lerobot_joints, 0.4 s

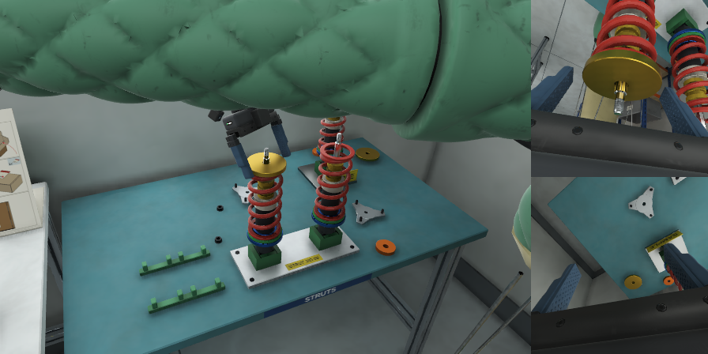R joints 91 40 -98 122 -93 84 -83, 627 -73 381, 0 0 -100, 25 97 0, 106. L joints 100 71 -120 118 113 -79 70, 539 371 309, -44 -25 -86, 50 -87 0, 110. Torso joints 816. Camera -136 605 744, 79 -27 -55, -31 -95 2
{"right_j1.pos": 91.4, "right_j2.pos": 39.9, "right_j3.pos": -97.6, "right_j4.pos": 121.7, "right_j5.pos": -93.1, "right_j6.pos": 83.7, "right_j7.pos": -83.3, "right_grip.pos": 96, "left_j1.pos": 100.3, "left_j2.pos": 71.0, "left_j3.pos": -120.0, "left_j4.pos": 118.4, "left_j5.pos": 112.9, "left_j6.pos": -79.1, "left_j7.pos": 69.8, "left_grip.pos": 100, "t1.pos": 815.6}

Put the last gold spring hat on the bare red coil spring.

{"right_j1.pos": 90.0, "right_j2.pos": 40.0, "right_j3.pos": -97.8, "right_j4.pos": 118.6, "right_j5.pos": -92.6, "right_j6.pos": 82.9, "right_j7.pos": -83.2, "right_grip.pos": 100, "left_j1.pos": 100.3, "left_j2.pos": 70.3, "left_j3.pos": -119.1, "left_j4.pos": 115.7, "left_j5.pos": 113.9, "left_j6.pos": -80.5, "left_j7.pos": 68.0, "left_grip.pos": 100, "t1.pos": 815.5}
